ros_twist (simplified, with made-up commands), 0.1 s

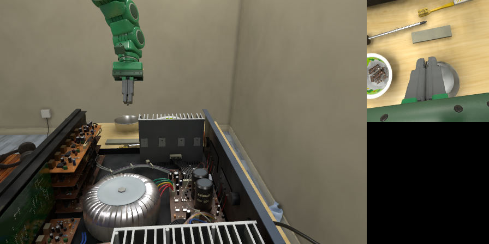R 416 506 113, 0 -55 -83, -100 0 0, 5. Camera 518 -274 333, 10 93 -36, 100 -9 2

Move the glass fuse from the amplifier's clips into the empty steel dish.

twist: {linear: {x: 0.006, y: 0.009, z: -0.009}, angular: {x: 0.00, y: 0.00, z: 0.00}}
gripper: {position: 0.000}
